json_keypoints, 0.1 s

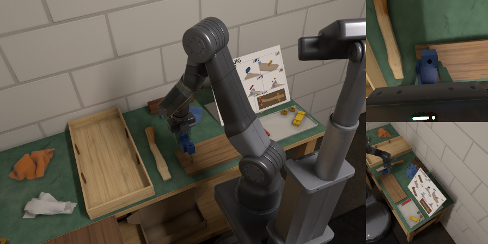R 426 152 111, 0 0 -100, 3 -100 0, 43. Base. Camera -489 429 1050, 72 -22 -66, -36 -93 -7
{"arm": {"points": [426.0, 152.1, 231.2, 424.8, 183.5, 111.2, 427.0, 120.2, 111.3]}, "base": [0.0, 0.0, 0.000]}

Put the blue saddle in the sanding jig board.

{"arm": {"points": [426.2, 151.5, 214.0, 425.4, 178.0, 94.0, 427.2, 124.6, 94.1]}, "base": [0.1, 0.1, 0.000]}
